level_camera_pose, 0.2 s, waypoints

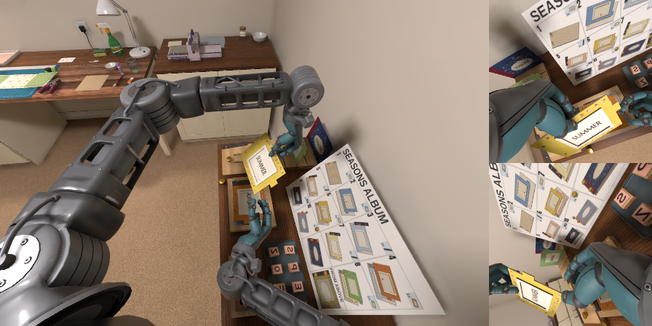R 43 561 241, -6 -25 97, 70 68 22, 21, tips 14 29 124, 24 64 125, 6 65 125, -10 40 66. L 92 466 365, -65 74 -17, -72 -67 -20, 0, tips 15 -41 123, 24 -52 125, 5 -52 124, -10 -43 56. Base. Head 48 55. Camera 684, 0 82 58, 100 0 0
R511640310494475597570568522021t500500500i500500500m500500500r500500500 L523616341435574483428433480000t500500500i500500500m500500500r500500500 B500500500 E500500

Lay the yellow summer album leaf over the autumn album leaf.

R511640314492469595567569528021 Lt503468482i496516492m499516490
